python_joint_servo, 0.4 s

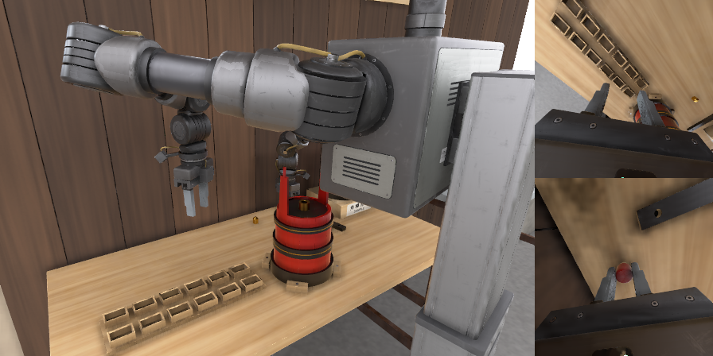R joints 72 9 -126 30 -52 22 45, 634 -283 31, 0 0 -100, -98 18 0, 27. L joints 102 35 -113 116 -71 1 14, 466 245 262, 0 0 -100, 41 -91 0, 50. Torso joints 824. Base. Camera -227 657 631, 68 -65 -35, -69 -72 0
right.servo_j([1.248, 0.162, -2.207, 0.528, -0.906, 0.377, 0.787])
right.gripper.move(0.027)
left.servo_j([1.772, 0.613, -1.979, 2.026, -1.236, 0.024, 0.238])
left.gripper.move(0.050)
torso.move(0.824)
base.move(0.000, 0.000, 0.000)

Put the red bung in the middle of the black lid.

right.servo_j([1.249, 0.161, -2.209, 0.525, -0.908, 0.380, 0.786])
right.gripper.move(0.000)
